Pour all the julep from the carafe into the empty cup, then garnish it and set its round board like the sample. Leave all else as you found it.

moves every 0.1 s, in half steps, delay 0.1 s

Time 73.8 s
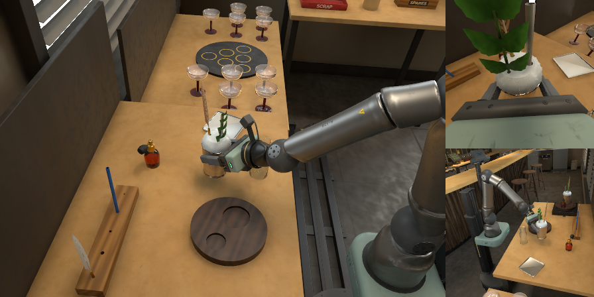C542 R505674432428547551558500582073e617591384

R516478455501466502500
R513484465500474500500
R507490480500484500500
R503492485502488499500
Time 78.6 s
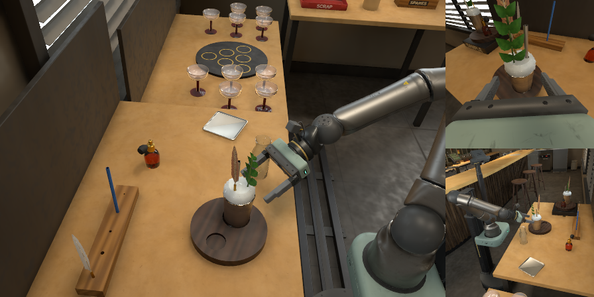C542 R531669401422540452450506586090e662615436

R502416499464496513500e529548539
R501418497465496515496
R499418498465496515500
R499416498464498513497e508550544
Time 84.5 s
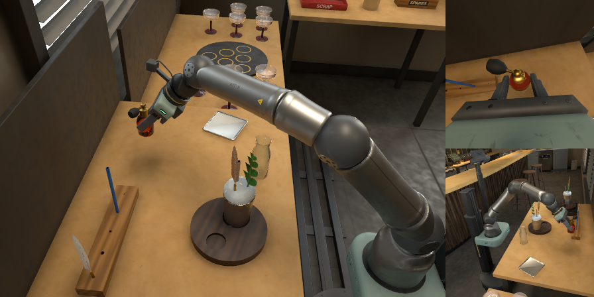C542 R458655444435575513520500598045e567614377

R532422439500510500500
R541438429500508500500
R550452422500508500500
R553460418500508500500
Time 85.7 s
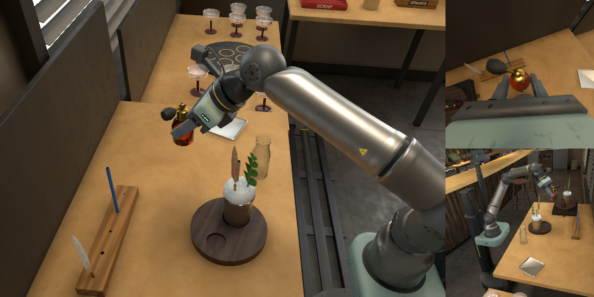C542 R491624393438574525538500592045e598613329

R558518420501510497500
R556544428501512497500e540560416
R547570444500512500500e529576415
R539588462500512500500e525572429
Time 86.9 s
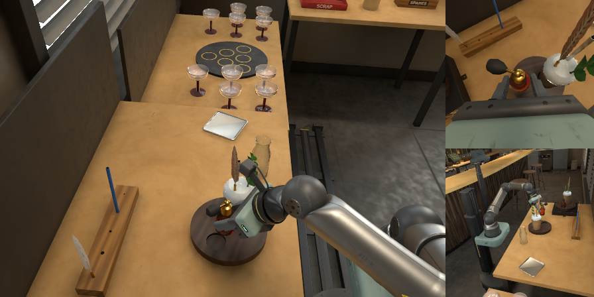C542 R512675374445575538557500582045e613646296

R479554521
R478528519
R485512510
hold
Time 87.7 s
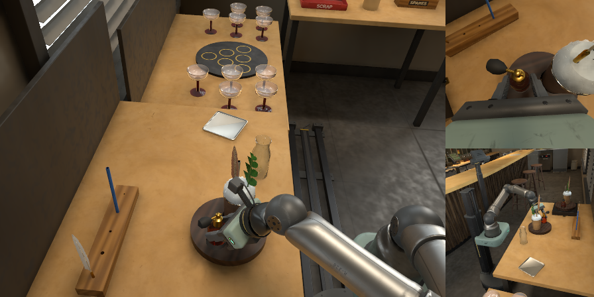C542 R507686378446575539558500581045e608647297

R499516498
R502516499
R502514499
R500510500
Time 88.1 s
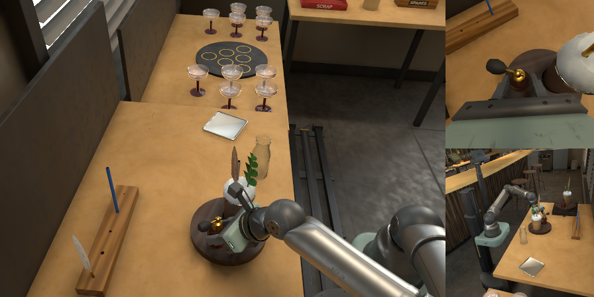C542 R507689378446575539558500581045e608648296

hold
R500500500
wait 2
R500500500500500500517
hold
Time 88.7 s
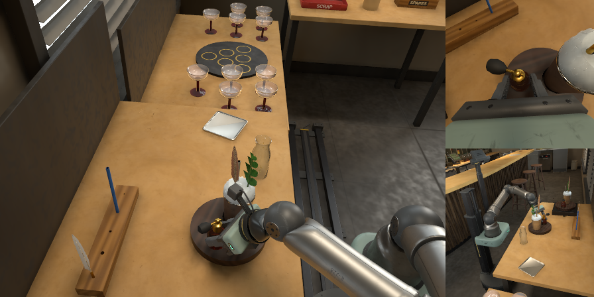C542 R507690378446575539558500581045e607648296

hold
hold
R507494496
R517482489
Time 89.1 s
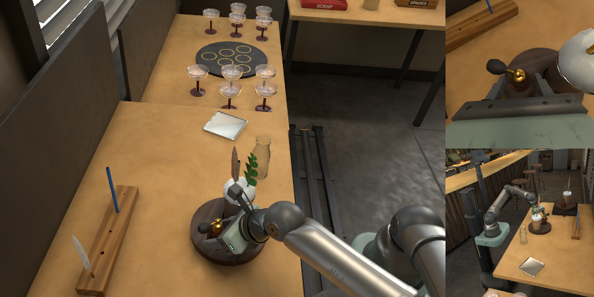C542 R508690378446575539558500581062e608648296

R530466476500500500503
R543448467
R550432463498500497529
R550422466495500491500e532500496
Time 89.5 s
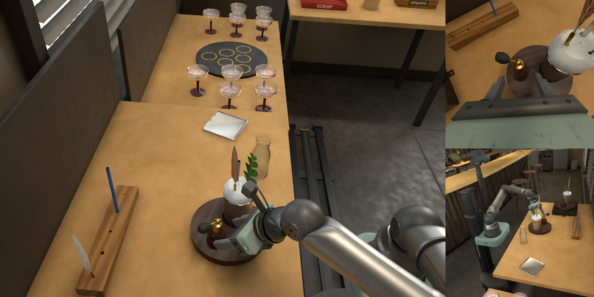C542 R517679371446575538558500581094e619648294

R543418469494500490514e506512494
R539420471494500490500e491512496
R533432477492502490500e486506499
R523452485494502494500e488500502
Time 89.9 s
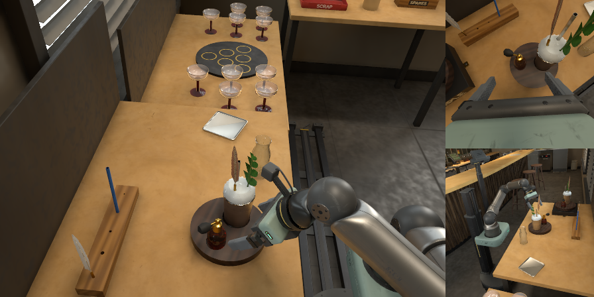C542 R525662365452581534558500581108e619650293

R513472490497500495500e492498502
hold
R500498500
hold
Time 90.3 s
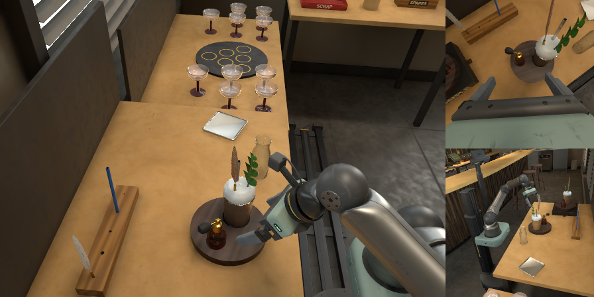C542 R527658364454582533558500581108e618650294

hold
hold
hold
hold
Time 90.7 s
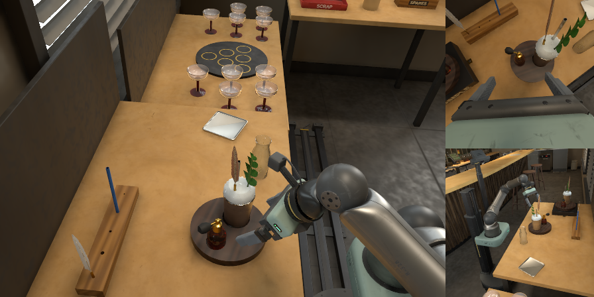C542 R527658364454582533558500581108e618650294

hold
hold
hold
hold
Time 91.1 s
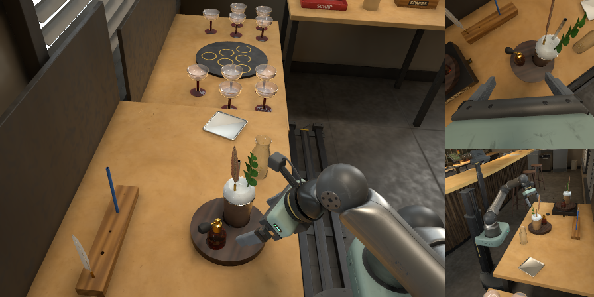C542 R527658364454582533558500581108e618650294

done
